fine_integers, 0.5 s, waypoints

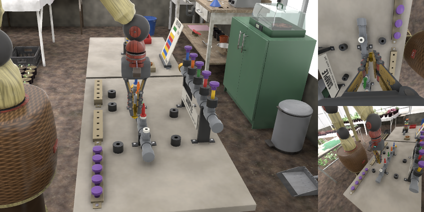R 494 -38 147, -1 1 -100, -100 -10 1, 10. Camera 504 -1079 697, 6 89 -46, 100 -5 4
49410,-3806,14656,-23261,21106,190,989

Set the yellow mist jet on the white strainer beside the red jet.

53293,-8253,14810,-23283,21124,189,629
